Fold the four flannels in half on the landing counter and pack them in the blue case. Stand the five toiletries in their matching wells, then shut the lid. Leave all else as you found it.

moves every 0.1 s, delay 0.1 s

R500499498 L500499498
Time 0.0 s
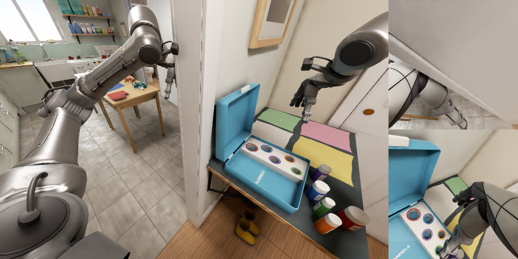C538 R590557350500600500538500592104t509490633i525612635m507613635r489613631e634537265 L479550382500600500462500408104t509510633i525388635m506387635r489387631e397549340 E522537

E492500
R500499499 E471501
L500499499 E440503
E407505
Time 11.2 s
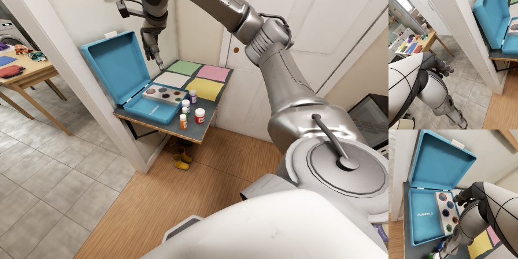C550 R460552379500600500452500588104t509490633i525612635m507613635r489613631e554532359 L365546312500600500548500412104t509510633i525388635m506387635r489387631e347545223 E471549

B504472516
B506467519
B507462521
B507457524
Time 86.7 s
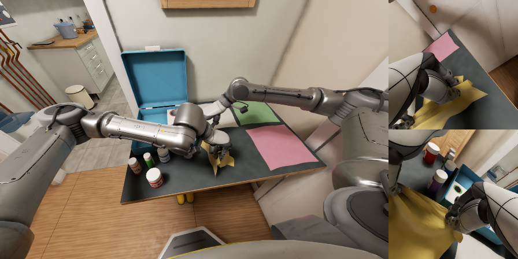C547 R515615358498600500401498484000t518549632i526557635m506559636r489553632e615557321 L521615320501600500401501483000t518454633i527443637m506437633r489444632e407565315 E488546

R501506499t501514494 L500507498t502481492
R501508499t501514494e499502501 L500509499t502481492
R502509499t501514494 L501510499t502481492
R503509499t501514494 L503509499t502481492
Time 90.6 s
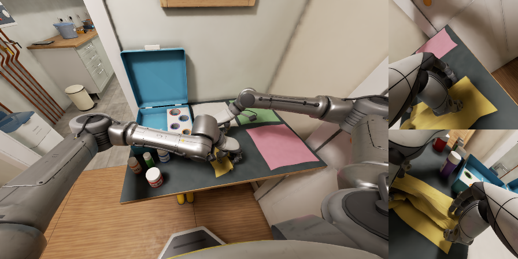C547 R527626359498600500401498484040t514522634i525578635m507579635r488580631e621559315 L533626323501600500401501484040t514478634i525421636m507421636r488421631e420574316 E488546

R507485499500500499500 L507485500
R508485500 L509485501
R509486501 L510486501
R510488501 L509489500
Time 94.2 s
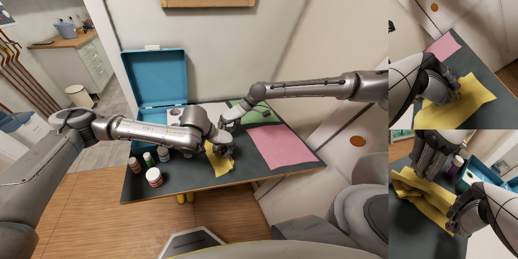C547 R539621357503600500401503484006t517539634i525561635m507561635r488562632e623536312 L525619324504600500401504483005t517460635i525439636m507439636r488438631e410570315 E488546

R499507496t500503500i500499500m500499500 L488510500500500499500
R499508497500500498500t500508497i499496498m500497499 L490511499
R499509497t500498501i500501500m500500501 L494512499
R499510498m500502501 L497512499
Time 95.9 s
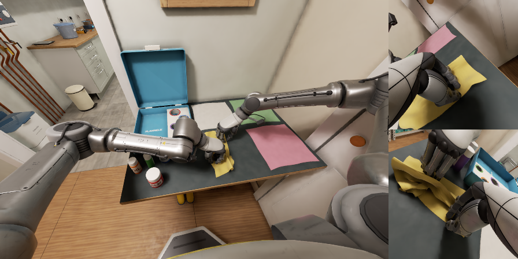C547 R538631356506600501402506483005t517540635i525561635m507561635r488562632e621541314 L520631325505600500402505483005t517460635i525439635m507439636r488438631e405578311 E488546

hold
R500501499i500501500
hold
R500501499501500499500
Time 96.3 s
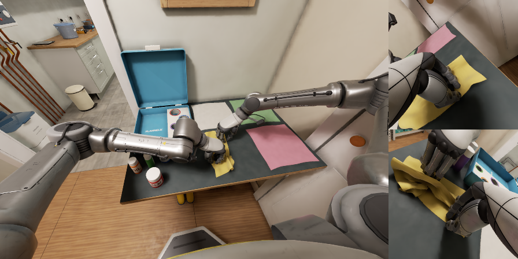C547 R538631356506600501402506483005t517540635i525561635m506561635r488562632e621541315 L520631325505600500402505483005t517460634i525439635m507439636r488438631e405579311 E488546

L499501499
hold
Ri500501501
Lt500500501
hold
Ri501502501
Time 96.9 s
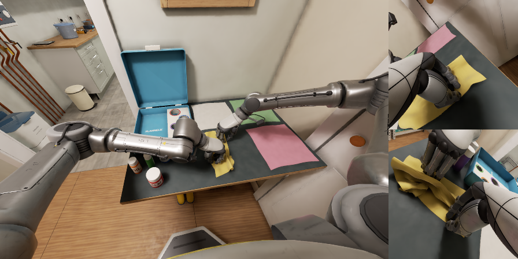C547 R538631356507600501402507483005t517540635i525560635m506561635r488562632e621541315 L520631325505600500402505483005t517460634i525439635m507439636r488438631e405579311 E488546

hold
R505501500 L500501499t500501500
R510501501
R512502501
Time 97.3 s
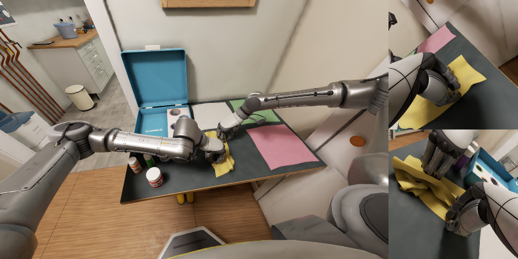C547 R540631356506600501402507483007t517540635i526564637m507561635r488562632e622541314 L520631325505600500402505483005t517460635i525439635m507439636r488438631e405578311 E488546

R513502500i499496498
R514502500i498492497
R513502501i498492497
R512500501i499494498
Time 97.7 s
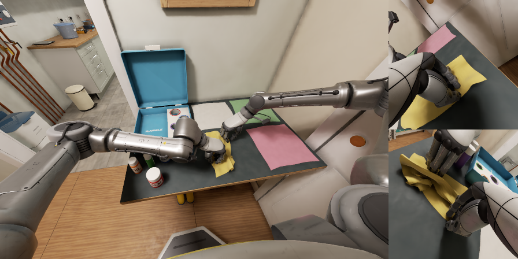C547 R545631357506600501402506483006t517540635i525563636m507561635r488562632e624540312 L520631325505600500401505483005t517461634i525439635m507439636r488438631e405578311 E488546

R511500501
R510500501i500499500
R511500501i500502501 L499500499
R512500501m500498499 L499501499
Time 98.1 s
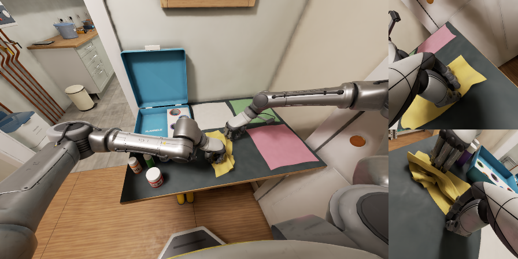C547 R549631358506600501402507483005t517540635i524559634m507563636r488562632e626540310 L520631325505600500402505483005t517460634i525439635m507439636r488438631e405578311 E488546

R511500501
R511500501m500498499
R511500501
R510500501
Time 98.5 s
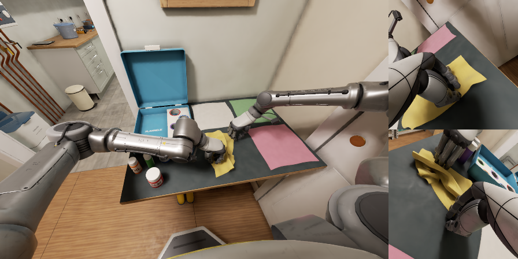C547 R554631359507600501402507483005t517540635i524561635m507561635r488562632e627540308 L520631325505600500402505483005t517460634i525439635m507439636r488438631e405578311 E488546

R510500501
R511500501m500501501
R511501501i501499500 L500502499
R511501501
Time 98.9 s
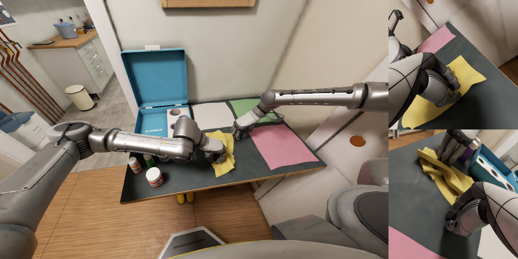C547 R559631359506600502402507483006t517540635i525562636m507561635r488562632e629540306 L520631325505600500402505483005t517460634i525439635m507439636r488438631e405579311 E488546

R511501501 L499501499
R512501501
R511501501
R507501500i499497499
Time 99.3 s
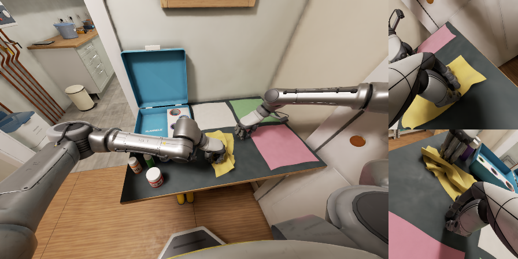C547 R564631360506600501402506483006t517540635i526563636m507562636r488562632e630540304 L520631325505600500402505483005t517460634i525439635m507439636r488438631e405579311 E488546

hold
hold
Ri499497499
hold
R499497499 L499499499
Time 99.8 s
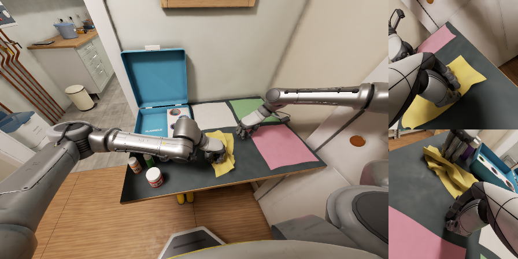C547 R565631360507600501402507483005t517540635i525561635m507562636r488562632e631540303 L520631325505600500402505483005t517460634i525439635m507439636r488438631e405579311 E488546

R498494498i500501501m500499500 L499495499500500501500
R495489497 L499490498
R494486496 L499486496500500502500
R493487495i500501500 L498488495500500503500
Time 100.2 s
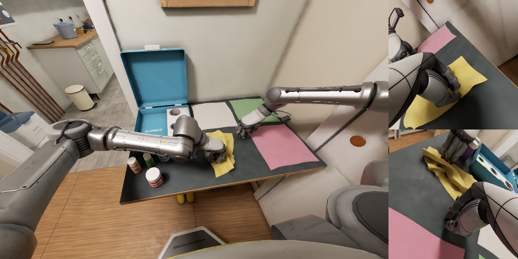C547 R564629360507600501402507483005t517540635i525560636m507561636r488562632e630539302 L519629324504600500401504483005t517460635i525439635m507439636r488438631e405577311 E488546

R491491494 L499492494500500503500
R488496492 L500496492500500502500
R486498491 L500498490500500502500
R484499489 L500499487499500502500
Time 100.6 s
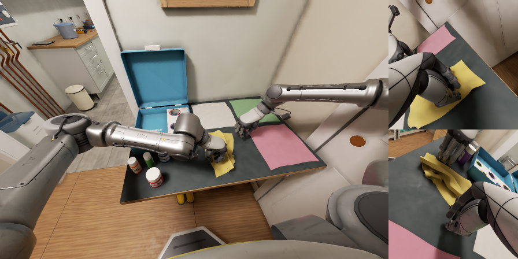C547 R561625358507600501402507483005t517540635i525561636m507561636r488562632e631537302 L519626322500600500401500483005t517460635i525439635m507439636r488438631e406573313 E488546

R483499488 L501499485499500502500
R482499488 L501499484500500502500
R482499488e495498506 L501499484500500502500
R484499488 L501500485
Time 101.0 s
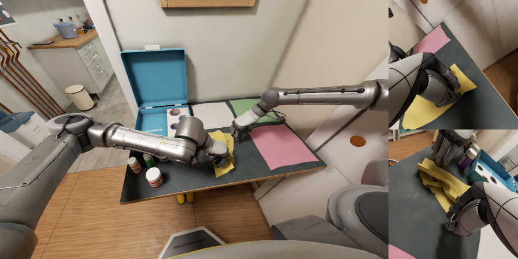C547 R554625353507600501402507483005t517540635i525561636m507561636r488562632e630537303 L519625317497600499401497483005t517460635i525439635m507439636r488438631e408573314 E488546

R486499490 L501500487500500502500
R489501492 L501501490
R493503494 L501503493
R495508496 L500508496
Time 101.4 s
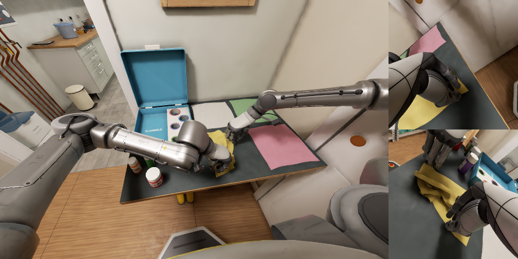C547 R548625350507600502402507483005t517540635i525561636m507561636r488562632e629536305 L520625311494600499402494483005t517460635i525439635m507439636r488438631e410574314 E488546

R496511497 L499512497
R498510498 L499511498
R499507499 L499507498
R499504499 L499503498
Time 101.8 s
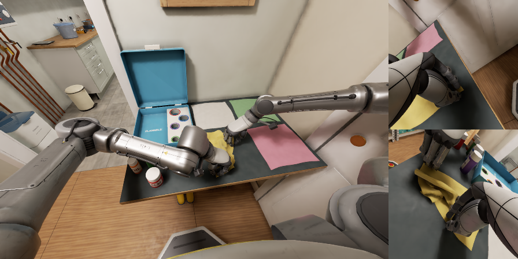C547 R546630348507600501402507483005t517540635i525561636m507561636r488562632e628539306 L520630310494600499402494483005t517460635i525439635m507439636r488438631e410577313 E488546

hold
Rm500501500 L499501499
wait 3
R500501499i501501500 L499501499m500499500
hold
L499502499
hold
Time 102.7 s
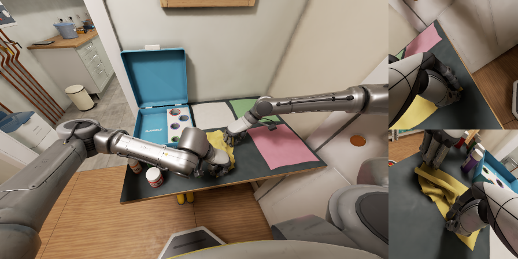C547 R546631349507600501402507483005t517540635i525561635m507561635r488562632e628539306 L520631311494600499402494483005t517460635i525439635m506439635r488438631e410578313 E488546

R500501498
hold
R500502498 L499501499i500499501
L499501499500500501500
R500501498499500499500 L499502499m500499501
Li501498500
hold
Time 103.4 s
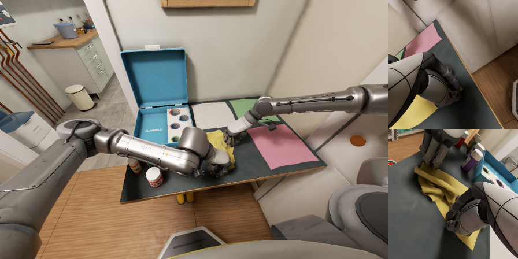C547 R546631349507600501402507483005t517540635i525561635m507561635r488562632e628539307 L520631311494600499402494483005t517460635i525440636m506439635r488438631e410578313 E488546

hold
R502501499i500501501
R505501499
R508502499
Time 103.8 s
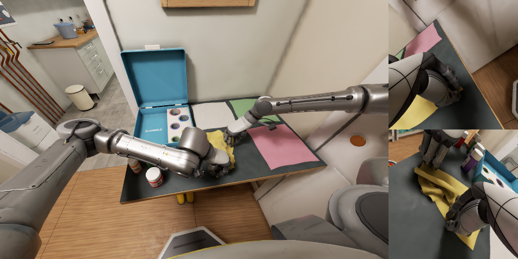C547 R547631349507600501402507483006t517540635i525562636m507561635r488562632e628539307 L520631311494600499402494483005t517460635i525439635m506439635r488438631e410578313 E488546

R509502500
R510502500500500499500
R511502500i499494498
R511502500i499492497
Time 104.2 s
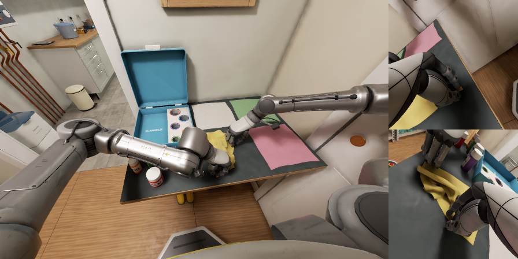C547 R550630349506600501402506484009t517540635i526567637m507561635r488562632e629539305 L521631311494600499402494483005t517460635i525439635m506439635r488438631e411578314 E488546

R510502500i499491497 Li500498501
R508501500i499493498
R508500500
R508500500m500499500
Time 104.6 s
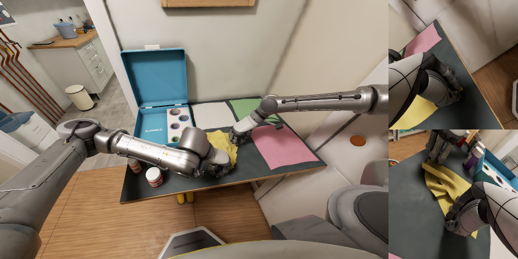C547 R554631350507600501402507484004t517540635i524558634m507562635r488562632e630539303 L520631311494600499402494483005t517460635i525439635m506439635r488438631e410578313 E488546

R508501501i500503501
R508501501
R509501501i501503501
R509501501m500497500
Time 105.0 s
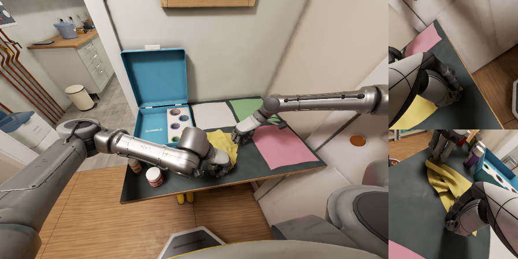C547 R557631350507600501402507483006t517540635i524560635m507563636r488562632e632538302 L520631311494600499402494483005t517460635i525439635m506439635r488438631e410578314 E488546

R509501500m500497499
R509501500 Lm500498501
R509501500m499497499
R509500500 Li501497501
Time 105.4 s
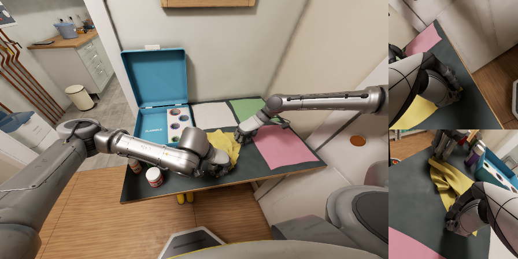C547 R561631351507600501402507483005t517540635i525561635m507561635r488562632e632538300 L520631311494600499402494483005t517460635i525439635m506439635r488438631e410578313 E488546

R509501501
R508501501m500501501
R508502501
R509501500i499497499
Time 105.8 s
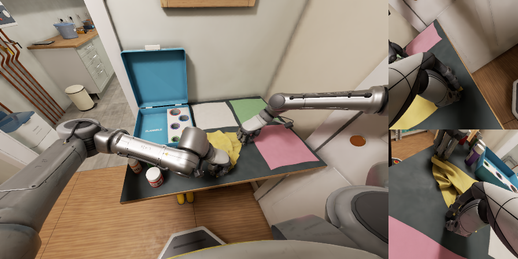C547 R564631352507600501402507484006t517540635i526564636m506560635r488562632e633538299 L520631311494600499402494483005t517460635i525439635m506439635r488438631e410578314 E488546

R510502500
R507501500i499496499
Ri499496499
hold
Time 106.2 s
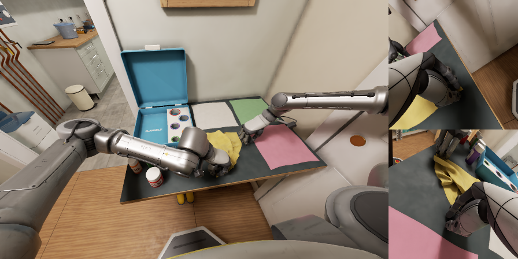C547 R567631352507600501402507484005t517540635i525562636m506560636r488562632e634538298 L520631311494600499402494483005t517460635i525439635m506439635r488438631e410578314 E488546

Ri499497499
hold
Rm501501500 L498502498m501498501
Ri501502501 L496502498
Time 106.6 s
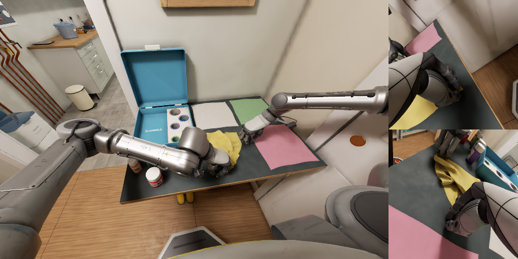C547 R567631352507600501402507484004t517540635i524559635m506561635r488562632e634538298 L520631311494600499402494483005t517460635i525439635m506439635r488438631e410578313 E488546

L494502498i500497501
R500500499 L492502497m500499500
L492502497m500501500
Ri501502500 L492503497i500503499
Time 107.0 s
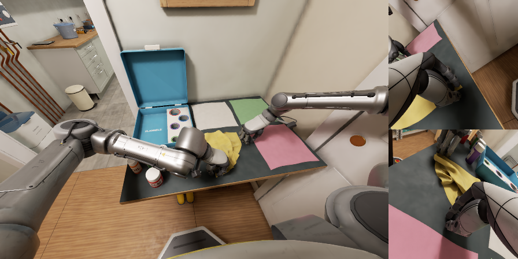C547 R567631352507600501402507484005t517540635i525560635m507562635r488562632e634537298 L518630310494600499402494483009t517461635i525433637m507437636r488438631e408578313 E488546

L492503497i500506498m499502499
Ri500503501m499500500 L492503497i499509497
L492503498i499510497
L492502498i499509497
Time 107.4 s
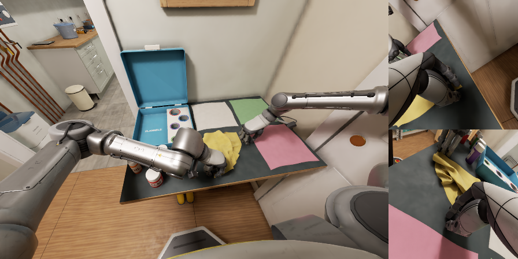C547 R567631352507600501402507484005t517540635i525560635m506562635r488562632e634538298 L516630310494600499402494483007t517461635i525435636m506439635r488438631e406578312 E488546

L492501498i499507498
Ri501503501 L493500498
L495500498i500500501
L497500499i500497502
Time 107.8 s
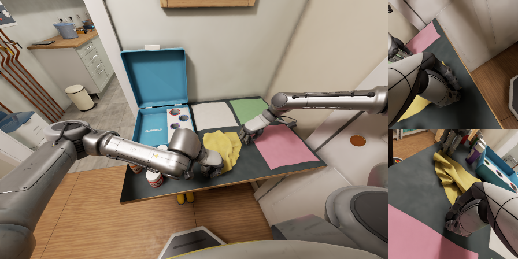C547 R567631352507600501402507484005t517540635i525560635m506561635r488562632e634538298 L513631309494600499402494483004t517461635i524443634m506439635r488438631e403578311 E488546

Ri501504501
Li501497501m501501501
Li501496501
hold
Ri500504501 Lt500499500m500501500
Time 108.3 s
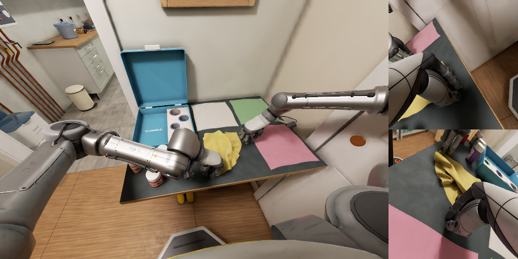C547 R567631352507600501402507484005t517540635i525560635m506561635r488562632e634538298 L513631309494600499402494483005t517461635i525440635m507439636r488438631e403577311 E488546

R498497499t499497500i500509501m501504500r500503500 Lt500503500i500493500m500497500r500497500
R496493500t499493500i500513501m501508500r500507500 L499498499t499506500i500489500m499493500r500493500
R492487502500500501500t498490500i500513500m500510500r500510500 L500496499500500499500t499509500i500484500m499488500r500490500
R489482503t498489499m500510500r500511500 L500493499t498510499i500485499m499487499r500489500
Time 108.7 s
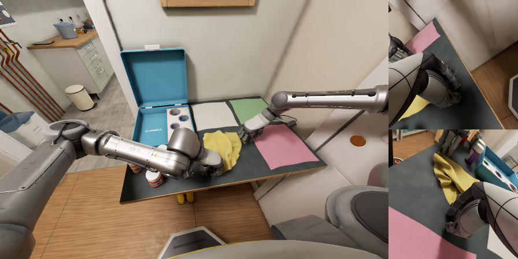C547 R566629352507600501402507483018t516535635i525571636m507567635r488567632e634537297 L513630309494600499402494483015t516465635i525432635m507434636r488433631e403577311 E488546

R486480503t498490499i500505499m500509500r500509500 L500492498500501498500t498510500i500492500m500490500r500490500
R482481503500500501500t499494500i500502500 L501492499t499507500i500498501
R479484502500500502500 L502493500500500498500i500501501
R477488501 L503495500
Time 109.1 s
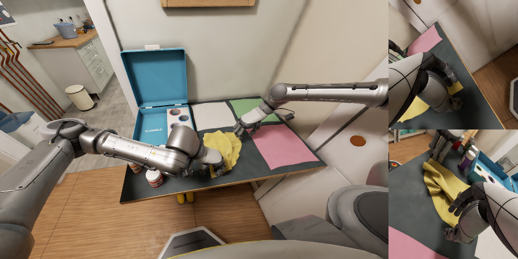C547 R560621354505600501402506484037t514524634i525578635m507578635r488578632e633536299 L513627309496600499401496484037t514475634i525421636m506422636r488422631e402576311 E488546

R474491499500500502500e492498512 L503497500500500499500
R472491499 L504497501500500499500
R471493498500500501500 L504498501
R469494497500500502500 L505498501501500499500
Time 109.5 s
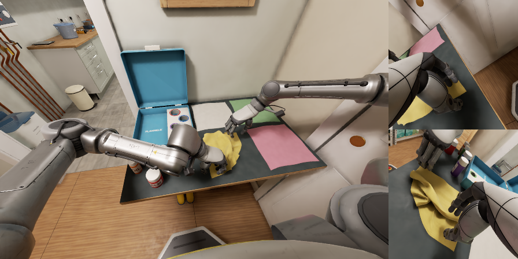C547 R548618355503600500401504484038t514524634i525578636m507578635r488578632e629535304 L515626310498600499401498484038t514476634i525422636m506422636r488422631e403576311 E488546

R469495497 L505498501501500498500
R470496496500500502500 L504499501
R471497495 L504499501500500499500
R472499494500500502500 L504499501
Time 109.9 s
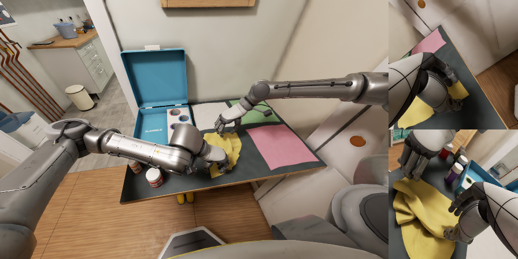C547 R535616353501600500401501484038t514524634i525578636m507578635r488578632e625537310 L518626311499600499401499484038t514476634i525422636m506422636r488422631e405577312 E488546

R474504495e487504515 L503499501500500499500
R475510495 L502499501
R476513495500500501500 L502500501501500499500
R480514495500500502500 L502501500
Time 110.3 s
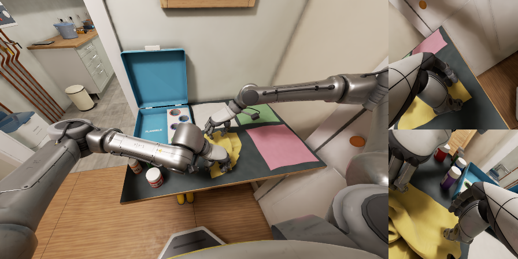C547 R524620352500600500401500484038t514524634i525578636m507578635r488578632e620539316 L519626312500600499401500484038t514476634i525422636m506422636r488422631e406577312 E488546

R484512496
R489509496 L500500500
R493505497
hold
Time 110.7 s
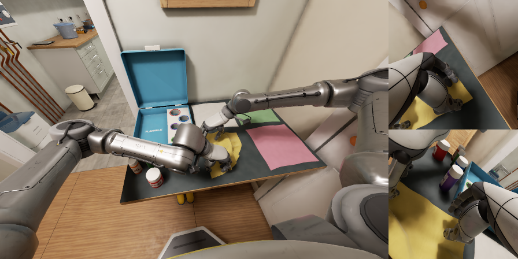C547 R518625351498600499401498483038t514524634i525578636m507578635r488578632e616543320 L520627312501600500401501484038t514476634i525422636m506422636r488422631e407578312 E488546

hold
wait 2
R499501499 L500500499
R499503499 L501501499
R499504500 L501503500500500499500
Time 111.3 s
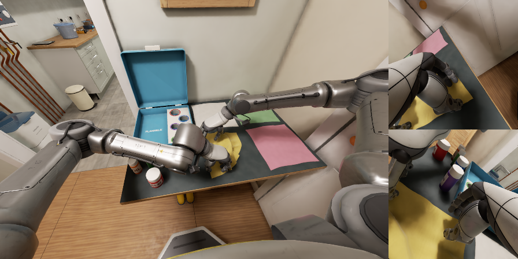C547 R517625351498600500401498484038t514524634i525578636m507578635r488578632e615544321 L520627312501600500401501484038t514476634i525422636m506422636r488422631e407578312 E488546

R500505500 L502504500
R500506500 L502505500
R499507500 L503506501
R499507500 L503505501
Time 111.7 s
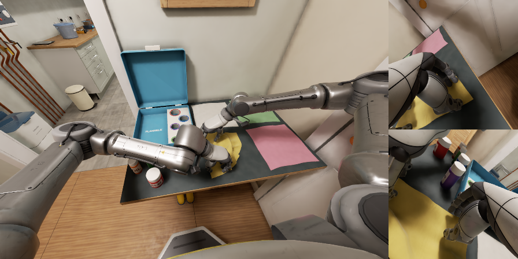C547 R518628351498600500401498483038t514524634i525578636m507578635r488578632e615545321 L521629313502600500401502484038t514476634i525422636m506422636r488422631e407580312 E488546

R499507500 L502504500
R499505500 L501503500
R500502499
R500500499 L500500499
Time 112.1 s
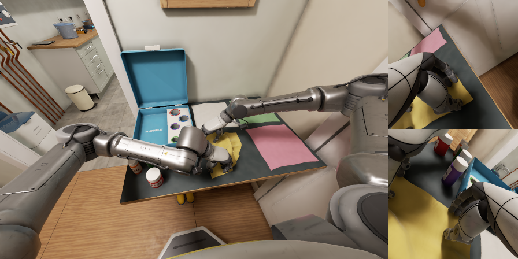C547 R517631352498600500401498484038t514524634i525578636m507578635r488578632e614547322 L523631314502600500401502484038t514476634i525422636m506422636r488422631e409581311 E488546

hold
hold
R499500499
R499501499 L499501499
R499502499 L499503499
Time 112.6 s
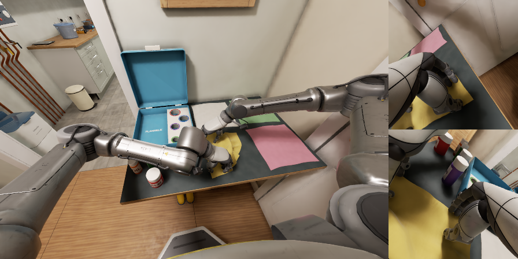C547 R518631352498600500401498484038t514524634i525578636m507578635r488578632e614548322 L523631314502600500401502484038t514476634i525422636m506422636r488422631e409581312 E488546

L499504499
R500503499 L499505499
Lm500501500
Rt500500499 L499504500
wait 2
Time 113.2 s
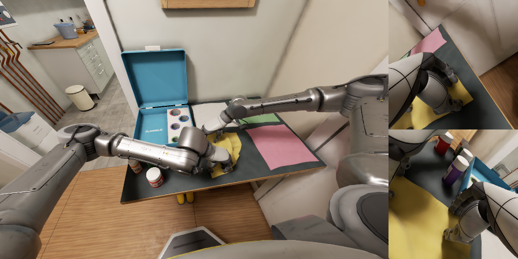C547 R518632352498600500401498484038t514524634i525578636m507578635r488578632e614548322 L523631314501600500401501484038t514476634i525422636m506422636r488422631e409582312 E488546

R499503499 L499503499
hold
R500503499i500499499r500499500
Rt500505500i500496499m500499500r500496500 L499504499m501500499
Rt501510499i499493499m500497499r500494500
Rt501516497i499491499m500495499
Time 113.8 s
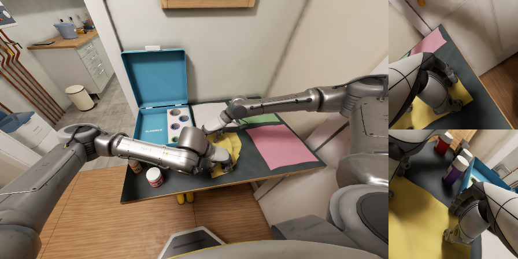C547 R518632352498600500401498484038t514523633i525576635m507578635r488576632e614548322 L523631314501600500401501484038t514477634i525423636m507422635r488422631e409582312 E488546

Rt501515497
Rt500510499i500498500r500498500 Lm499500501
Rt499502500r500497500
Rt499501500i500499500m500498500r500496500 Lt500498500i500503500m500501501r500502500
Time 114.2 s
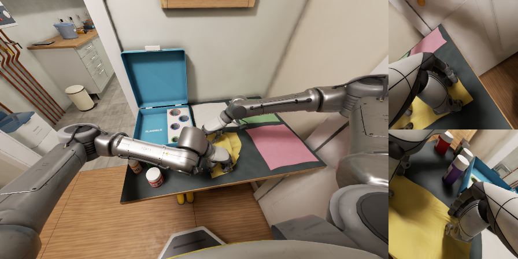C547 R518632352498600500401498483018t516535632i524568634m507573634r488572632e614548322 L523631314501600500401501484038t514477634i525423636m507422635r488422631e409581312 E488546

Rt500508498i500495499m500496500 Lt501495500i500505500m500505500r500505500
Rt500513496i500493498m500495499r500498500 Li500506500m500505500
Rt500513496i499492498m500495499r500498500 Li500507500m500506500r500505500
Rt499508498i499494499m500494499r500497500 Lt500499500i500507500m500506500r500505500
